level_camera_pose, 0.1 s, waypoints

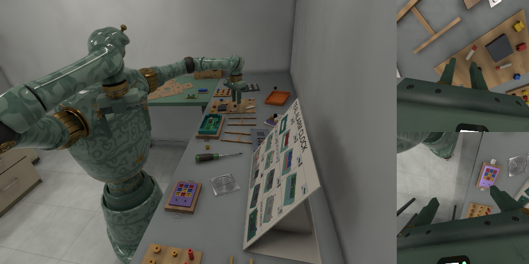R -254 323 592, -1 100 1, 98 1 19, 110. L 151 526 1173, -1 100 1, -54 -2 84, 31. Base. Camera 1404, -6 51 86, 99 12 0
R437581398499600501598501519110 L538631543499600501446498584031 B500500500

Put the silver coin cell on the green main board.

R437581398499600501598501520110 L543631549501600501444500583031
